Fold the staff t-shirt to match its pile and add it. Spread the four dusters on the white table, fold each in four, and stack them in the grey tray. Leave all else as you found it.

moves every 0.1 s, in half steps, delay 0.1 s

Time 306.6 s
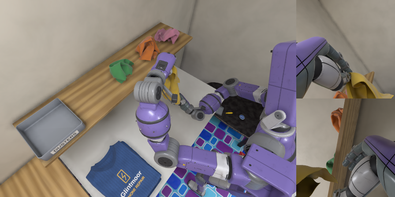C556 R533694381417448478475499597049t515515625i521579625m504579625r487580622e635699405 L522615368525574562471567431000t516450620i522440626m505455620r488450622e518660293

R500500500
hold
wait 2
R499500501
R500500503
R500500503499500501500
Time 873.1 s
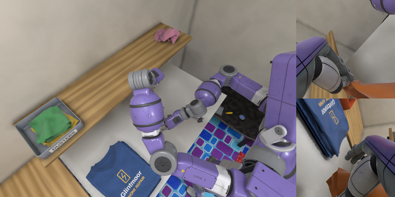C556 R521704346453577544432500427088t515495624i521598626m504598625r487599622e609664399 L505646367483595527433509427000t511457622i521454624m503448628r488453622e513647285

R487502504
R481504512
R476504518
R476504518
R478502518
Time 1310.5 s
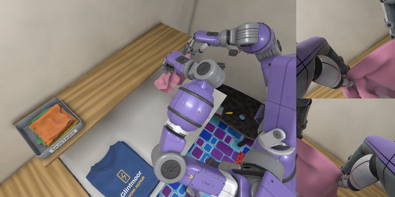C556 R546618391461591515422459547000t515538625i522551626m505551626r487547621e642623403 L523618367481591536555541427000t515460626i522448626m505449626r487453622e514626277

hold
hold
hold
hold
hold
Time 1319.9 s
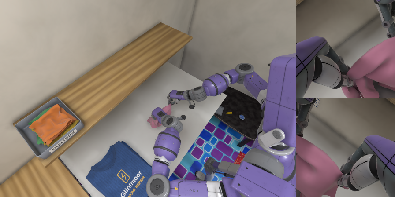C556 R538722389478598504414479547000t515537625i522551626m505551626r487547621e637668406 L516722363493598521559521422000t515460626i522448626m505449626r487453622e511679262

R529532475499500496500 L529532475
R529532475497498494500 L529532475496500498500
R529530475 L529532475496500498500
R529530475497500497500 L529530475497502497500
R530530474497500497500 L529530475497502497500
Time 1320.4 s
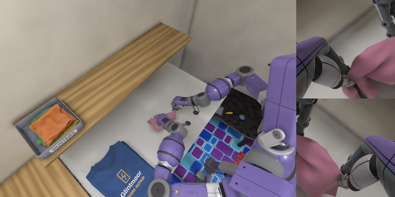C556 R545730382482598502413483546000t515537625i522551626m505551626r487547621e641672405 L524731357495598518559517421000t515460626i522448626m505449626r487453622e513683258

R530530474499498496500e510510496 L530530474497500497500e506510489
R530530474499498496500e509508497 L532530475497500497500
R529530475 L530530474497502497500
R530532474 L530532474
R530530474499498499500 L530530474
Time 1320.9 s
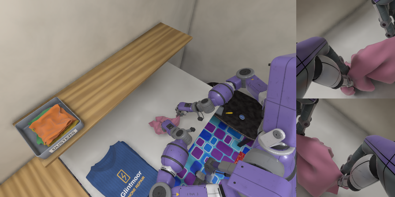C556 R553738375484599501412486546000t515537625i522551626m505551626r487547621e644676405 L531738350498599516558514420000t515460626i522448626m505449626r487453622e514687254

R532532473 L532532473
R530532474 L530530474499502501500
R530530474 L532530475
R530528474500498500500 L532528475500502500500
R530528474e511514495 L529528475e509512486
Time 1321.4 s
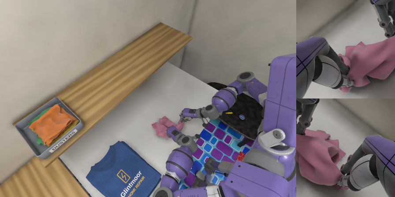C556 R561746368485599500412486545000t515537625i522551626m505551626r487547621e648682403 L540746343497599515558514419000t515460626i522448626m505449626r487453622e518692250

R529526475 L529526475
R526522478 L527522477
R525520479 L525520477
R522518482 L520516481
R517512486 L516512488
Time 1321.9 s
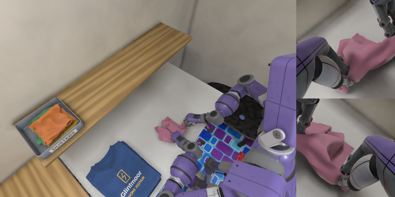C556 R568752362484599500412486545000t515537625i522551626m505551626r487547621e651686401 L547752337498599516557514419000t515460626i522448626m505449626r487453622e521696247

L509506495
R503502497
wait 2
Rt506545473i495472484 L500500500t506453472i496529484
R500500500t504534483i497481491m500492494r500506501 L501500499t504465482i497520490m500506495r500495500
R501500499t501509495i499503499m499507498r499515501 Lt501492495i499498499m499493499r500489500
R503498497t500490499i499510498m500512498r499518500 L503498497t500513498i499489498m499483500r499481500
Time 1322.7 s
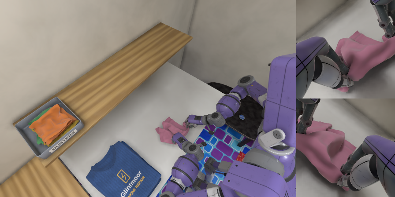C556 R569753361484599500412486545000t515538625i522552626m504551626r487548622e652687400 L548753336498599516557514419000t515460626i522447626m505449626r487452622e522697246

R503496497t500486500i499515499m500515500r501512499 Lt500517499i499484499m499484500r500486500
R503496497t500483501i500517500m500514501r501509499 L503496497t500520500i499484499m499488500r501490500
R503494497t500492501i500509501m500507501 L503494497t500508500i500493500m500496500r501495500
R503490497t500498500i500502500m500502500 L504490496t500501500
R503486497t500501500m500499500 L504486496i501502500m500501500
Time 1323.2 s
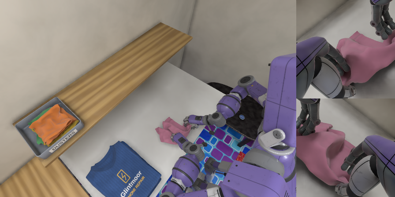C556 R570752360484599500412486545030t515524624i521570625m504569625r487567621e653687400 L549752335498599516557514419032t515477624i520429625m504431625r488433622e522697245

R504484496i500499500 L503484497m500501500
R503480497 L501480499
R503474500e498482507 L499472501500502500500
R507468510499502496500 L490456507497512497500
R512464519496504493500 L481446512493522496500e466444505
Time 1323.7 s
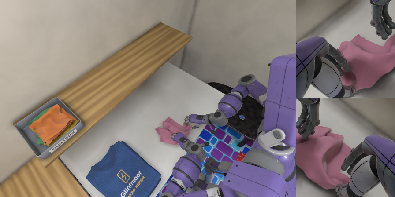C556 R571747360484599500412486545028t515525624i521569625m504569625r487568621e653685401 L549747335498599516557514419028t515475624i521431625m504432625r488431622e521696245

R516470523495506491500 L478452518492530497500
R515478522495506491500 L478466521494532497500
R514486520496504493500 L477480522496530498500
R514490517499504496500 L477486522496530498500
R514494517500504497500 L478490523497532500500
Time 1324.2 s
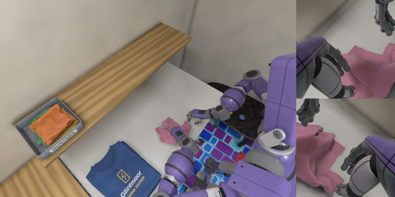C556 R575741365491600497413494549028t515525624i521568625m504569625r487568621e657678403 L544737339503599510536508407028t515475624i521431625m504432625r488431622e514683246

R514494517499504496500 L480492525497532500500
R514494517 L479494528497532500500
R512496516497502497500 L482494531497532500500
R511498514497504497500 L484494532499530499500e488466531
R511498514 L485496534499530501500e488466536
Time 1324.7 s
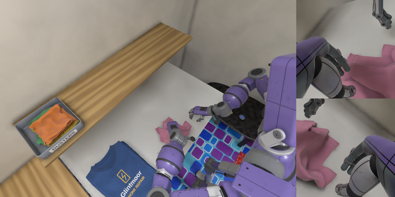C556 R579739369493600496414497551028t515525624i521568625m504569625r487568621e662675404 L539735346505600506508505400028t515475624i521431625m504432625r488431622e510675250

R510498513499504499500 L484496535499530501500
R510498510497504497500 L485498536497530500500
R507498507 L485498531499526499500
R504500504 L489500524500520500500
R501500501
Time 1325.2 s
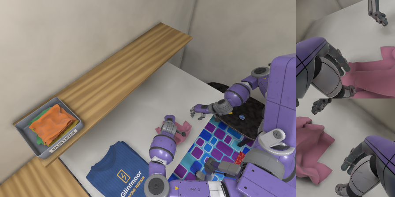C556 R581739372495600494416499554028t515525624i521568625m504569625r487568621e665672404 L535735354506600503482504402028t515475624i521431625m504432625r488431622e508668260

R501500501 L498498504
L500500500
L500500500
Rr500499500 L501500501t500499500i500501500m500502500r500502500
R499500499501492499500t500505499i500497499m500498499 L504500507500502500500t500497500m500501500
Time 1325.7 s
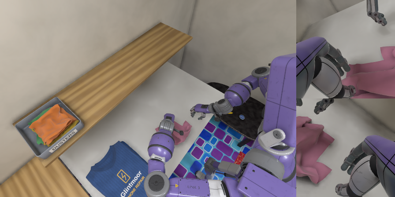C556 R581739372495600494416499554028t515525624i521568625m504569625r487568621e666672403 L535735356506600502478504402028t515475624i521431625m504432625r488431622e508668262

R496500498501484499500t500501500i500499500m500499500 L507500516499506501500t501486497i499507499m500504499
R494500500500474500500t500504500i500498500m500499500 L512502524499510501500t500501500i499500500m500501500
R494502500500466500500t501508498i500496499m500498499 L516504532500512500500t501491498i500505499m500504499
R493504498501462499500t500499500i500501500m500500501e504480504 L516506534500514500500t499506502i500498501m500499501
R489504497501462499500m500501500 L515508533499514501500
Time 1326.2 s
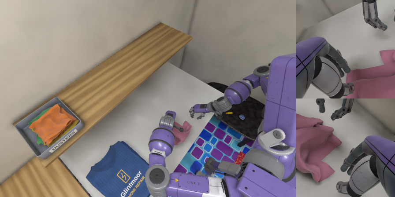C556 R580739372498600494406500535019t516532623i521565624m504566625r487568621e667670404 L538735361506600502471503404017t516467623i521436624m504436625r488433622e509668267

R487506498500462500500i500503501 L512510530500514503500
R489506497500462500500 L511510529501512501500m500499500e509504536
R489506497501462501500 L511512526500512500500
R487508495501462501500 L509514524500512500500
R486512497501462499500 L508518523499514501500
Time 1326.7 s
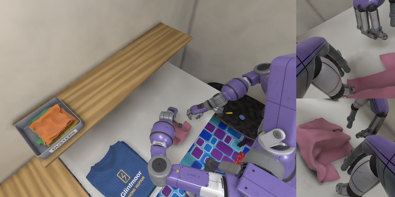C556 R577741371500600495400500502026t515527624i521568625m504568625r487568621e665667405 L541738369505600500460502408024t515473625i521434625m504434625r488433622e511670277

R484512498501462499500 L507518521500514503500
R484512498500462500500e464478509 L505518520501512501500
R486512497500460500500 L505520517500512500500
R484514498503462500500 L504522516500514500500
R483522497501462499500 L501530513499514501500
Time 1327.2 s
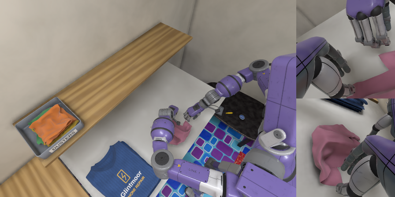C556 R574744370502600496406500467026t515527624i521568625m504568625r487568621e657662407 L542743374504600499449501414024t515473625i521434625m504433625r488433622e515674284

R482532495500464500500 L498538513501514501500
R480542497500466500500 L501548510500512500500
R487544498500476500500e456514497 L500548506500508500500
R494536500500488500500e476514498 L500538503
R500526500 L500526500501502501500
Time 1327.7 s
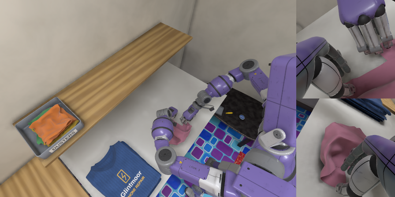C556 R570753370503600497418501443026t515527624i521568625m504568625r487568621e644662408 L542753376504600499441501420024t515473625i521434625m504433625r488433622e520681289

R501518499 L500516500
hold
L500502500
hold
hold
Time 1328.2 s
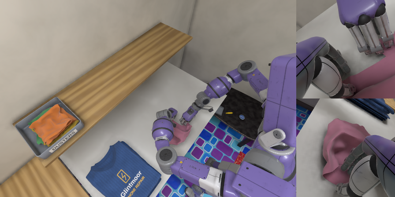C556 R570756370503600497418501443026t515527624i521568625m504568625r487568621e642664407 L542756376503600499440501420024t515473625i521434625m504433625r488433622e521684290

L496502501
R500502500 L493502504
L491502505
R500504500 L493502507
R500502500
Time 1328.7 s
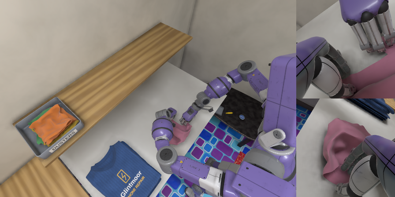C556 R570756370503600497418501443026t515527624i521568625m504568625r487568621e642664407 L541756377503600499440501420024t515473625i521434625m504433625r488433622e522684290

L499500501
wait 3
R500502500 L500504500
R500504500 L500508500
R500506500 L500510500
R500506500 L500508500
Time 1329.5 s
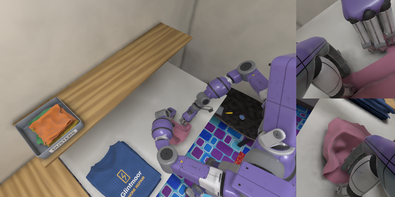C556 R570757370503600497418501443026t515527624i521568625m504568625r487568621e642664407 L540757377503600499440501420024t515473625i521434625m504433625r488433622e523685291

R501506499 L501510499
R500506500
R500506500m500500501
R501508501 Lt500499500
R501506501
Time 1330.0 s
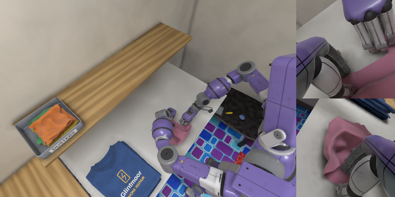C556 R569758369502600497418500443025t515526624i521566625m504567625r487568621e642665407 L540758378503600499440501420024t515473625i521434625m504433625r488433622e523685291

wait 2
Rt500504500i500496500m500496500r500496500 Lt500494500i500505500m500505500r500506500
hold
Ri500496500r500496500 L501508499i500505500m500505500r500506500
Rt500503500i500496500m500496500r500496500 Lt500494500i500505500m500505500r500506500
R503508503t500503500i500496500r500496500 Lt501494500i500505500m500505500r500506500
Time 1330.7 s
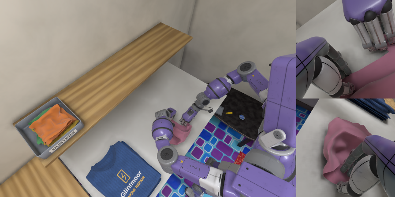C556 R569758369502600497418500443018t515530624i521563625m504563625r487563621e642665407 L540757377503600499440501420016t514470625i521439625m504439625r488440622e523685291

Rt500503500i500496500m500496501r500496500 Lt501494500i500506500m500506500r500506500
R503506503t500503500i500496500m500497501r500496500 L500508500t501493500i500506500m500506500r500506500
Rt500504500i500496500m500496500r500496500 Lt500492499i500506500m500506500r500506500
Ri500495500m500496500r500496500 Lt500492499i500506499m500506499r500506499
Rt500504500i500495500m500496500r500496500 Lt500492499i500507498m500506499r500505499
